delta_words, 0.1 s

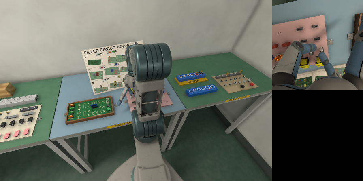R -17 593 556, -1 100 0, -76 -1 65, 14, tips 0 -17 158, 124 0 138, 0 16 157, -124 0 138. Base. Head -37 45. Camera 1436, 0 71 70, 100 0 0

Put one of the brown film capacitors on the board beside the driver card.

R right 34 away 4 tipnear 1 cw 9 open 1t500500500i500500500m500500500r500500500 B500500500 E500500
